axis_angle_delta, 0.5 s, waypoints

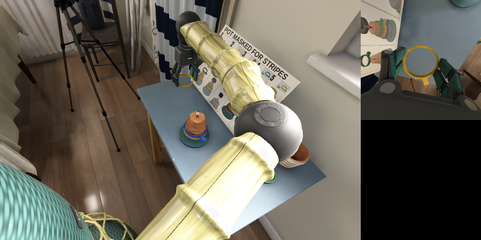R 758 279 870, 0 0 -100, -98 20 0, 78. Camera 314 -225 1413, 41 47 -78, 79 -61 4

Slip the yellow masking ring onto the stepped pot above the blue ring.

position: -3.0 -5.7 2.9; rotation: 0.00 0.00 1.00 45.6; gripper: 6.8
